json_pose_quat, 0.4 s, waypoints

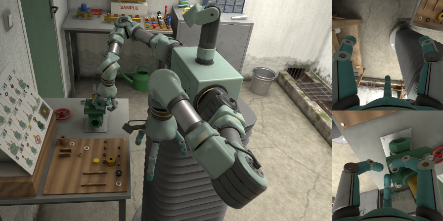R 348 -329 114, 8 -10 -99, 57 -81 13, 27, tips 0 -19 133, 25 5 134, -17 9 132. L 276 299 366, 0 0 -100, 50 -87 0, 142, tips 0 82 147, 71 -41 147, -71 -41 147. Base. Camera 488 889 967, -29 -77 -57, -95 29 9
{"right": {"position": [0.348, -0.329, 0.114], "rotation": [0.059, 0.951, 0.302, 0.024], "gripper": 0.027, "thumb": [0.000, -0.019, 0.133], "index": [0.025, 0.005, 0.134], "middle": [-0.017, 0.009, 0.132]}, "left": {"position": [0.276, 0.299, 0.366], "rotation": [0.000, 0.967, 0.256, 0.001], "gripper": 0.142, "thumb": [0.000, 0.082, 0.147], "index": [0.071, -0.041, 0.147], "middle": [-0.071, -0.041, 0.147]}, "base": [0.000, 0.000, 0.000]}

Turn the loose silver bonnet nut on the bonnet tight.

{"right": {"position": [0.382, -0.328, 0.112], "rotation": [0.059, 0.953, 0.297, 0.019], "gripper": 0.022, "index": [0.015, 0.010, 0.133], "middle": [-0.017, 0.010, 0.132]}, "left": {"position": [0.277, 0.297, 0.366], "rotation": [0.000, 0.967, 0.256, 0.000]}, "base": [0.000, 0.000, -0.002]}
